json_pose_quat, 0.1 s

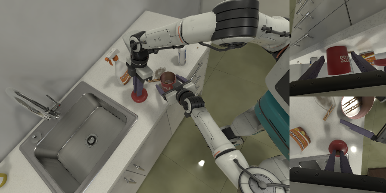R 565 -341 930, 31 12 -94, -34 94 0, 17. L 409 -380 865, 15 -85 -50, 98 17 0, 105. Camera 501 81 1554, 5 -52 -85, -95 25 -21
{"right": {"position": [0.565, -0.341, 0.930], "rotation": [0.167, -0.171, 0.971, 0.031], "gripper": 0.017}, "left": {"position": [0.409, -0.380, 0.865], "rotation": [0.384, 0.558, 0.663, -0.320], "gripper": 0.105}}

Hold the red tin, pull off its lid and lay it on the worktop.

{"right": {"position": [0.584, -0.338, 0.897], "rotation": [0.172, -0.170, 0.970, 0.030], "gripper": 0.000}}
